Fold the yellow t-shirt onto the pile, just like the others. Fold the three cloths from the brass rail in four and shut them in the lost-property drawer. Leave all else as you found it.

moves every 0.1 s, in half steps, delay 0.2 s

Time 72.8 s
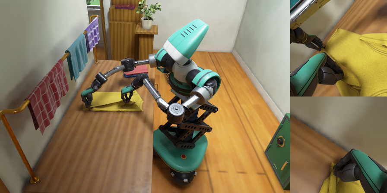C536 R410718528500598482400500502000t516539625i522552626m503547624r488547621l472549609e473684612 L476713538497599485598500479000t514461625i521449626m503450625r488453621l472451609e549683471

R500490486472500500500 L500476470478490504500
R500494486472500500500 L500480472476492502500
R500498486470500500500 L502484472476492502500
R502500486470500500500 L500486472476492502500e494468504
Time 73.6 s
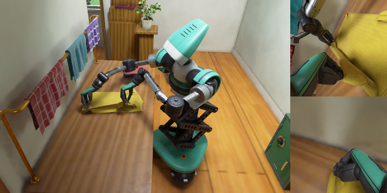C536 R410715521499583444400500502000t516539625i522552626m503547624r488547621l472549609e475691622 L476705525496589454600500491000t514461625i521449626m503450625r488453621l472451609e546671472

R500502488472500500500 L500492476478492502500
R500502490474500500500 L500494478478494500500
R500500492478500500500 L500496482482496500500
R500502494482500500500 L500498488486496500500
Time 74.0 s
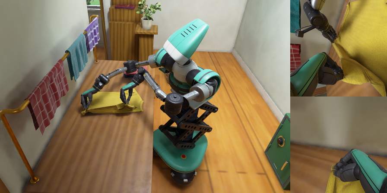C536 R410715518499571429400500502000t516539625i522552626m503547624r488547621l472549609e477695625 L476703520498581441600500496000t513461625i521449626m503450625r488453621l472451609e545668474

L502500494492498500500
R502500498496500500500
hold
hold
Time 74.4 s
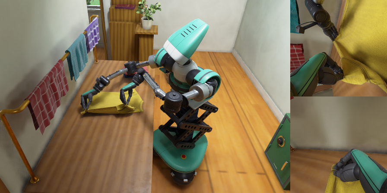C536 R409715517499564424400500502000t516539625i522552626m503547624r488547621l472549609e478697626 L476703518499577436600500498000t513461625i521449626m503450625r488453621l472451609e544667475

hold
L500500500
hold
L500500498500498500500
R500498496506498500500 L500498492504496502500
R500498494512498502500 L500498488510494502500
R500498490518496502500 L500500480516492502500
R500498488522496502500 L500504476520488502500
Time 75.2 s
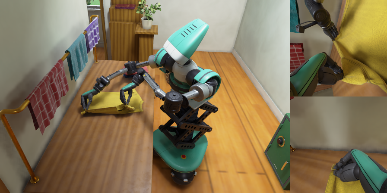C536 R410715516499566425400500501000t516539625i522552626m503547624r488547621l472549609e477696624 L476703517499578437600501499000t513461625i521449626m503450625r488453621l472451609e545668474

R500498486526494502500e486474466 L500504472522486502500
R500502486528494502500 L500506470522486504500
R500502486530494502500 L500508468522486504500
R502504486530494502500 L500512468524486504500
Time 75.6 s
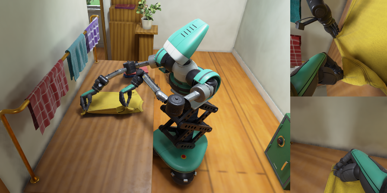C536 R409716514501577437400499498000t516539625i522552626m503547624r488547621l472549609e475692618 L476704512503586449600501508000t513461625i521449626m503450625r488453621l472451609e549671469

R500504484528494502500 L500514468524486502500
R500508486528494502500 L502514468524486502500
R500506486528494502500 L502514468522486504500e530514476
R502508486530494502500 L502516466522484506500
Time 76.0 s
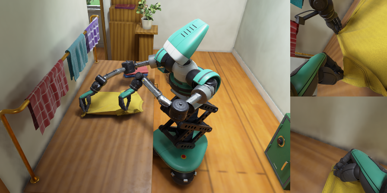C536 R409718512503589454400499493000t516539625i522552626m503547624r488547621l472549609e474688609 L475707506506593464598501518000t513461625i521449626m503450625r488453621l472451609e554676464

R502510486530494504500 L502520466522484506500
R502514486528494504500 L504524468522482506500
R500516486528494506500 L504530468520482508500
R500518486528494506500 L504532468518482508500
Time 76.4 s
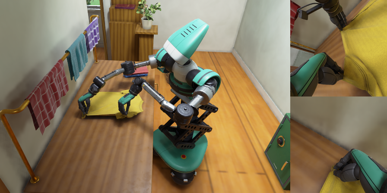C536 R410720510503596473401500488000t516539625i522552626m503547624r488547621l472549609e474684599 L476711500506598480596500528000t513461625i521449626m503450625r488453621l472451609e560680460

R502518488526496504500 L504534468518482508500
R502518488524496504500 L502532470516484508500
R500514490520496504500 L502528478512488506500
R500510494514498504500 L502518484508492504500
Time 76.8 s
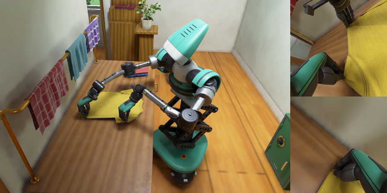C536 R410724508502600492401500485000t516539625i522552626m503547624r488547621l472549609e476682589 L476717494502600494591501540000t513461625i521449626m503450625r488453621l472451609e567685456

R502506498 L502508492504496502500
L500502498502498500500
hold
hold
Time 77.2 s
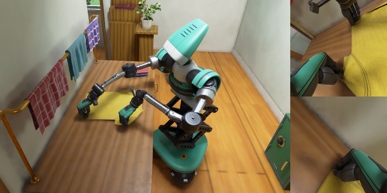C536 R409726507500600500401500483000t516539625i522552626m503547624r488547621l472549609e477681585 L476721491500600500589500545000t513461625i521449626m503450625r488453621l472451609e569687456

R498502500t503531485i497480491l500501500
R496500500t501518492i498491496m501504500r499508501l499507501
R494500500t499494499i499512501m500517502r499521501l498520502
R492500500t499478500i499521499m500527502r499525501l500526500
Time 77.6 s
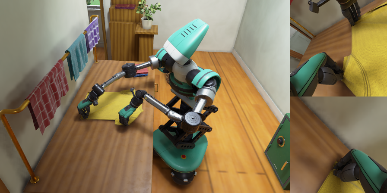C536 R409726507499600500401500483000t516540625i522553626m503547624r488547622l472550609e477681585 L476721492500600500589500545000t513461625i521449626m503450625r488453621l472451609e569687456

R492500498t500474500i500520499m501523500r501516500
R494500498t500482500i500518498m501517499r501508499l502509499
R494500498t500491500i500512498m501512499r501506499l501505499
R494500498t500496500i500506499m500506500
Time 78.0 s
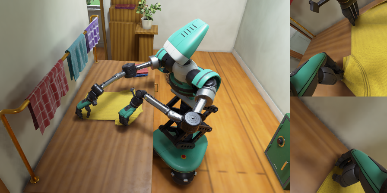C536 R408726507500600500401500483038t515520624i521573626m504573625r487572622l472576610e478681584 L476721492500600500589500545000t513461625i521449626m503450625r488453621l472451609e569687456

R494500498i500499501m500498501
R494498500t500504500i500499501m500501501r499500500l500499500
R494498500t501514498i500495500m500499500r500499500l500499500
R494500500t502523496i500491499m500498499
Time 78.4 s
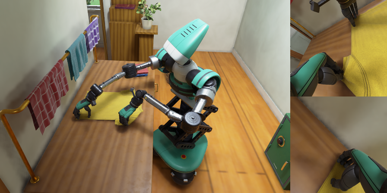C536 R407726506500600500401500483050t515514624i521580625m504579625r488577622l472579609e478680582 L476721492500600500589500545000t513461625i521449626m503450625r488453621l472451609e569687456

R494500498t502525494i500488499m500495499
Rt501513497i500492499m500495499r500497500l500497500
R498498500t499502501i500497500m500496500r500495500l500495500
Rt499495503r500494500l500494500
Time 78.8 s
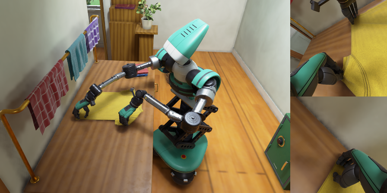C536 R405726506500600500401500483018t517539620i521569624m504576624r488576622l472578609e479680581 L476721492500600500589500545000t513461625i521449626m503450625r488453621l472451609e569687456

Rt499493503i500502501
R500500500m500499501r500496500l500497500
Rt499495502l500498500
Rl500498500
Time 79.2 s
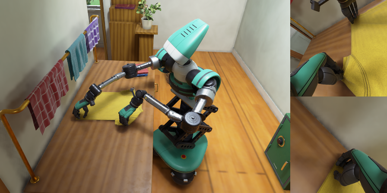C536 R405726506499600500401499483021t516535622i521569625m504573624r488570622l472572609e479680581 L476721492500600500589500545000t513461625i521449626m503450625r488453621l472451609e569687456

R500498500500498498500t500497501i500501500r500499500 L502500500
R500496500m500499500r500499500l500498500 L502500498500496500500
R500490500500498500500 L504500496500492500500
R502484500500496500500 L504500494500488500500
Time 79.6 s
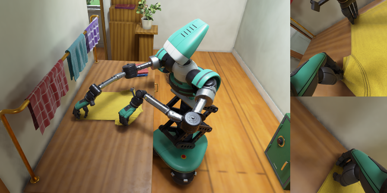C536 R405726506500600500402500483025t515531624i521570625m504573625r488567622l472569609e479679580 L476721491500600500589500545000t513461625i521449626m503450625r488453621l472451609e569687456

R500480502500494500500t500499500 L506500494500484500500
R500478502500492500500t500489500i500504500m500502500r500508500l500508500 L506502492500482500500
R500476500500492500500t500487500i500506500m500504500r500510500l500511500 L506502492500480500500e496496500
R502476500500492500500 L506502490500480500500
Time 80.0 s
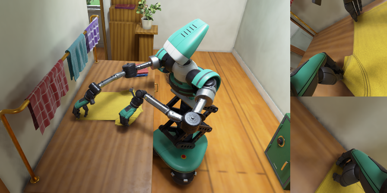C536 R405723506500600500402500480026t515530624i521570625m504572625r488567622l472568609e478678582 L477721490500600500585500553000t513461625i521449626m503450625r488453621l472451609e568687456

R502478500500492500500 L506500490500482500500
R500482500500494500500 L504502494500486500500
R500486500500496500500 L504500496498490500500
hold
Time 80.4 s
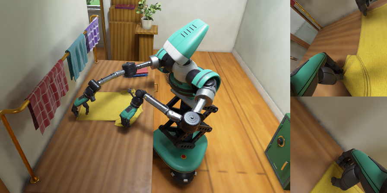C536 R405719506500600500403500474043t515518624i521576625m504576625r488576622l472579609e477677583 L478722488500600500577500564000t513461625i521449626m503450625r488453621l472451609e568687456

L502500500
hold
hold
hold
L498504498t505467484m501508495r500499500l500499500
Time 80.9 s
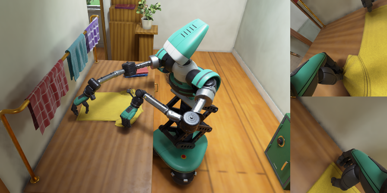C536 R405717506500600500404500473043t515518624i521576625m504576625r488576622l472579609e477677583 L478722488500600499575501566000t513461625i521449626m503450625r488453621l472451609e567687457

L496508496t504479491i499510496m501501498r499493501l499495500
L496510494t502501498i500493500m501490500r499484501l498484501
L494508494t502516500i500484500m501486500r500481501l500479500
L494504494t502518500i500483500m501488500r501488500
L494500496t501515500i500486499m500489500r501492499
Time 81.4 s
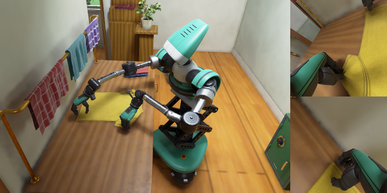C536 R405717506500600500404500473043t515518624i521576625m504576625r488576622l472579609e477677583 L477723487500600500575500566001t513461624i521445626m504444625r487442622l471441610e567688457

L494498496t500505499i500495499r500495499l501496500
L494498494
L496498494t500499500l500499500
L496500494
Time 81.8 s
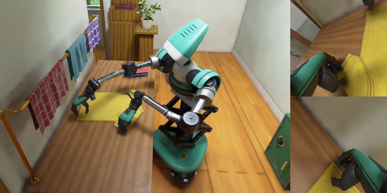C536 R405717506500600500404500473043t515518624i521576625m504576625r488576622l472579609e477677583 L476724486500600500575500566032t515477624i521430625m504430625r488430621l472428610e567688457

Li500499500r500502500l500501500
Lt500495500i500502500m500501500r500505500l500505500
Lt501491498i500504499m500502499
hold
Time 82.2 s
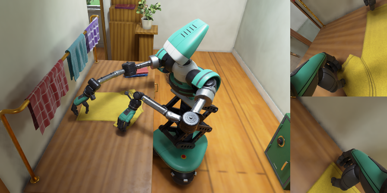C536 R405717506500600500404500473043t515518624i521576625m504576625r488576622l472579609e477677583 L475724485500600500575500566032t515476624i521430625m504430625r488431621l472428610e567688457

Lt500496499i500502500m500502500r500502500l500502500
Lt499501501i500500501
Lt499503501i500499501m500500501
L500498500m500501500r500502500l500502500
Rt500501500r500499500l500499500 Lm500501500
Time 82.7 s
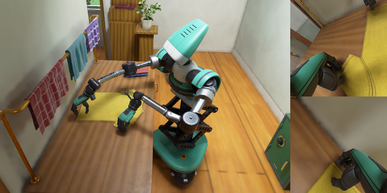C536 R405717506500600500404500473043t515518624i521576625m504576625r488576622l472579609e477677583 L475724485500600500575500566023t515470623i521433625m504432625r488436621l472434610e567688457

R500498500500496502500t500505500i500495500m500494500r500494500l500494500 L500488500500504500500t500496500i500503500m500502500
R500496500500492504500t500507500i500490500m500490500r500495500e496498516 L500474498500510500500t501489497i500506498m500503499
R500496500500486508500t500504500m500495500r500495500l501494500 L500462494500518500500t501485496i500509498m500505499r500501500l500501500
R500496502500482508500t500503500i500496500m500495500r500495500l501494500 L502462492502526500500t500506502i500498501m500500501r500496500l500497500
R500498502500480508500t500503500i500498500r500495500 L502468492502534500500t499511503
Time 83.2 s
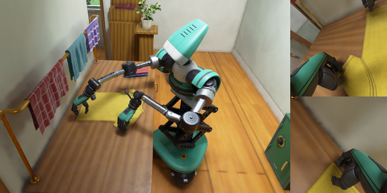C536 R405717506498600500405498469031t515523624i521569625m504569625r488572622l472573609e477677585 L475721485500600499578500563013t516464622i521437624m504435624r488437621l472435610e568686456

R500498500502480508500 L502480492500538500500i500495501
R500498498502480508500t500501500i500501500m499500500 L502488494500538500500m500499500
R500498500502486504500t500506499i500497500m500498500 L502492494500530500500e522492488
Rt500502500i500499500m499500500
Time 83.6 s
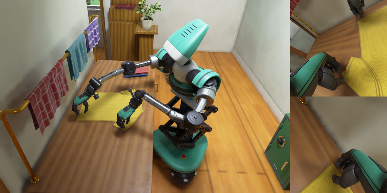C536 R405717506492600501410493456025t515526624i521566625m504566625r488566622l473568609e475678589 L475715483500600500590500543022t515471624i521434625m504435626r488433621l472432610e572684453

R500498500500498500500t500506499i500497499m500498499 L500498500500504502500
Rt500499501i500501500m500501500
hold
L500500500500500500500
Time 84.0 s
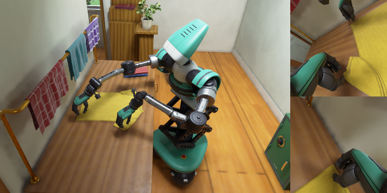C536 R404717506491600501413492452019t516530624i521564624m504564625r488566622l473568609e475678590 L475715483499600500594501533023t515472624i521434625m504434625r488433621l472432610e574683452

R500500500500498500500 L500500500500506500500
R500500500502494502500 L500500502500512500500
R500500500502490504500 L500500502500520500500
R500500500502486504500 L500500500500526500500
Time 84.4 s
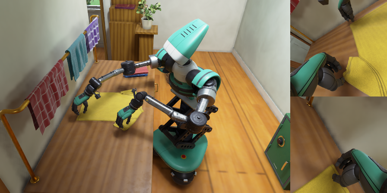C536 R404717506490600501414492450023t515528625i521565625m504566625r488566622l473568609e475678590 L475715483500600500596501529023t515472624i521434625m504434625r488433621l472432610e574684452

R498502500504484504500 L500500500500532500500
R498502500504484504500 L500500502500536500500
R498502500504484504500 L500502502500538502500
R498500500504482506500 L500502502500536502500
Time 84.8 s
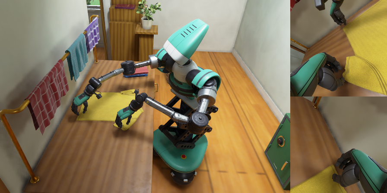C536 R404717506487599502419491441023t515528625i521565625m504566625r488566622l473568609e475679591 L475715483500600500600500508023t515472624i521434625m504434625r488433621l472432610e576684451

R498500500504482506500 L500502502500536500500
R498502500504482506500 L500502502500536500500
R498502500502482504500 L500502502500538500500
R498502500504482504500 L500502502502538500500
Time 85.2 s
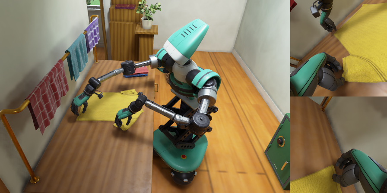C536 R403717506483599503428490432023t515528625i521565625m504566625r488566622l473568609e474679592 L475716483499600500598501482023t515472624i521434625m504434625r488433621l472432610e577685451

R498502500504484504500 L500502502502536500500
R498502500504484506500 L500502500500536500500e490498504
R498502500504482506500 L500502500498536500500
R498500500504482504500 L498500502500538500500
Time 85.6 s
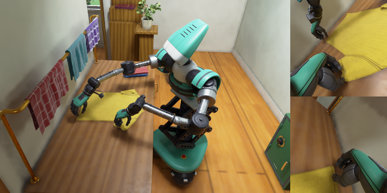C536 R402718506480598504437490423023t515528625i521565625m504566625r488566622l473568609e474680593 L475716483500600500590501457023t515472624i521434625m504434625r488433621l472432610e576686452

R498502502504482504500 L498502504500538500500
R498502500502482504500 L500502502500536500500
R498502500502482506500 L500502502500536500500
R498500500504484506500 L500500500500536500500
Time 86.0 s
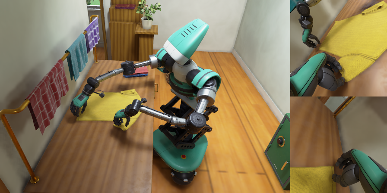C536 R402719506476597503448490415023t515528625i521565625m504566625r488566622l473568609e474680593 L475717484500600500576500435023t515472624i521434625m504434625r488433621l472432610e572686454

R500502502504484504500 L500502502500538500500
R498502500504482504500 L500502502500538500500
R498502500504482504500 L498502502500536500500
R498500500504482506500 L498500502500536500500
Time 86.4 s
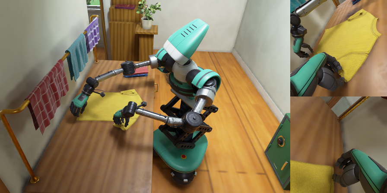C536 R401719506472596503459491409023t515528625i521565625m504566625r488566622l473568609e474681593 L475717484500600500556501417023t515472624i521434625m504434625r488433621l472432610e567686457

R498500500504482506500 L500502502500536500500
R498502500504482504500 L500502502498536500500
R500502500504482504500 L500502502498536500500e468484518
R498502500504484506500 L500502502500538500500
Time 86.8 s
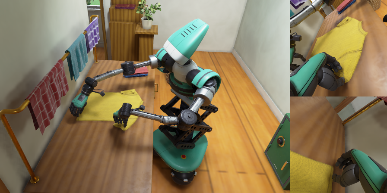C536 R401719506469595502471492405023t515528625i521565625m504566625r488566622l473568609e475680592 L475718485500600500533500406023t515472624i521434625m504434625r488433621l472432610e561685461

R498502502504484506500 L500502502500538500500
R498502500504482504500 L500502502500536500500
R498502502504482504500 L500500502500534500500
R500502500502484504500 L500502502500532500500
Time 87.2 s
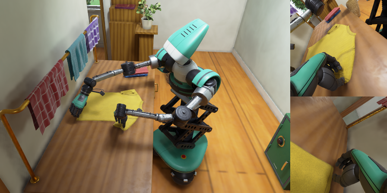C536 R400720506465594501483494402023t515528625i521565625m504566625r488566622l473568609e475680591 L474718485500600500508500400023t515472624i521434625m504434625r488433621l472432610e554683465

R500502500502488504500 L498500502498528500500
R500502500502490502500 L500500500498520500500
R500508500 L500510500500512498500
R500518500 L502520500
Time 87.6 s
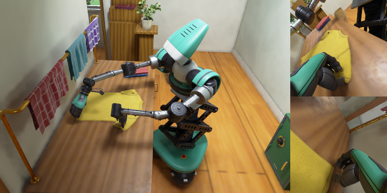C536 R400721506463593499493496400023t515528625i521565625m504566625r488566622l473568609e476680589 L474719485499600500488500401023t515472624i521434625m504434625r488433621l472432610e549680470

R500524502 L500524500
R500522502 L500522500
R500518500 L500520500
R500514500 L500516502
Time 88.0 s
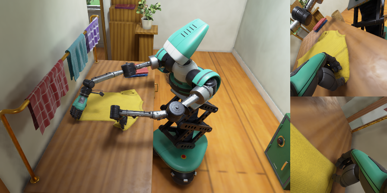C536 R399725506463593499494496400023t515528625i521565625m504566625r488566622l473568609e476682589 L474723485500600501486501401023t515472624i521434625m504434625r488433621l472432610e548682472

R502508500
L500506500
L500506500
R498506500t501500500 L500506500500500500500
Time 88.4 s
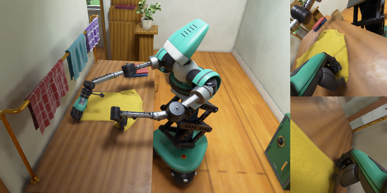C536 R400726506463593498494496400022t514528625i521565625m504566625r488566622l473568609e476683589 L474724485500600500486500401023t515472624i521435625m504435625r488433621l472432610e548682472

hold
Ri500501501
Rt501502500i500500501m500498500r500498500l500499500 Lt501499501i500500501m500501501r500501500l500503500
R498506502t501506500i500496500m500495500r500495500l500495500 L500506502t500495500i500504500m500504500r500504500l500506500
R498506504i500495500r500495500 Lm500505500l500506500
R498506506502500500500t501505500i500494500m500495500r500495500l500495500 L500506504t500494500i500505500m500505500r500504500l501506500
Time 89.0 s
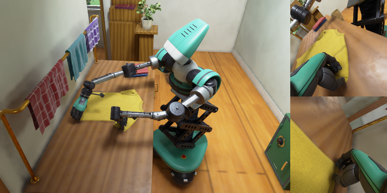C536 R400726506463593498494496400021t514529625i521565626m504565625r488565622l473568609e476683589 L474724485500600500486500401022t515472625i521435625m504435625r488434621l472434610e548683472

R500506508t500505500i500494500m500495500r500495500l500495500 L500506504t500495500i500504500m500505500r500504500l501506500
R500508508t500505500i500493500m500495500r500495500l500495500 L502506506t500495500i500505500m500505500r500504500l500506500
R498508510t500505500i500492499m500495500r500495500l500495500 L502506506t501494500i500505500m500505500r500504500l500506500
R498508510t500506500i500491499m500495500r500495500l500495500 Lt501494500i500505500m500505500r500504500l500506500
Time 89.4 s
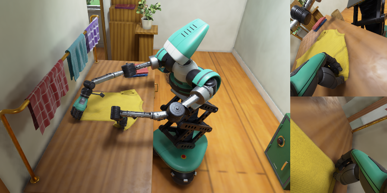C536 R400726506462593498494496400009t515535625i521560626m504558625r488558622l473560609e476683590 L474724486500600500486500401010t514467625i521441625m504442625r488439621l473442610e548683471

R498508510t500506500i500491499m500495500r500495500l500495500 L500506504t501494500i500505500m500505500r500504500l500506499
Rt500507500i500492499m500494500r500495500l500495500 Lt500494500i500505500m500505500r500504500
Rt500507499i500491497m500494499r500495500l500495500 L500508502t500492499i500506499m500506499r500505500
Rt500507498i500493498m500498499r500496500l500496500 Lt501497499i500507499m500505500r500505500
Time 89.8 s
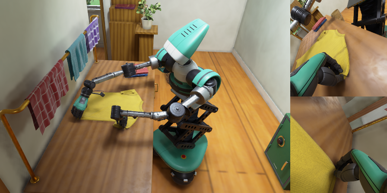C536 R400726507462593498494496400000t515540625i521555627m504552626r488552622l472554609e475684592 L475724487500600500486500401000t515462625i521446626m504448626r488444621l472450609e549683471

Rt502521493i499487495m501494497 Lt501487495m500503498r500507500
Rt504532487i498482492m501491496 Lt503475490i499513495m501506496
Rt504537483i497478490m501490495 Lt504464484i498517492m501508495
Rt505534484
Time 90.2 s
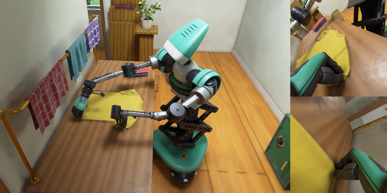C536 R400726508462593498494496400000t514541626i521553626m504548625r488547622l472550609e475684592 L475724488500600500486500401000t514462625i521449626m504451626r487451622l472451609e549683471

L500506500
R500506502 L500502500
R500500502 L500494500
R500492504 L500486502
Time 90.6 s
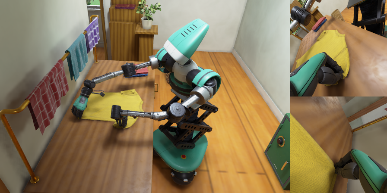C536 R400725508462593498494496400000t514546625i523553626m504546625r488547622l472549609e475683592 L475724488500600500486500401000t514459625i521449626m503449626r487453621l472451609e549683471

R500486504 L500478504
R500480504t504527488i496480492m501493497e494486510 L500472508
R500480506t503519493i496485494m500495498e494486510 L500472510500498500500e502484494
R500482508t502514495i497487495m500496498 L500474514500496500500
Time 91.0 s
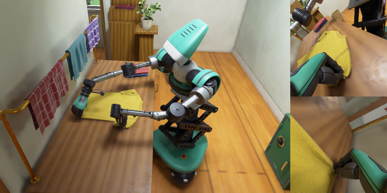C536 R400723508463593499494496400000t514547624i523552626m504547625r488547622l472549609e475682593 L475721488500600500486500401000t514459625i521448626m503449626r487453621l472451609e549682471

R500482508 L500474516
R500486508m501496498 L500478520500498500500
R500490508 L500480520500496500500
R502492508 L500486518
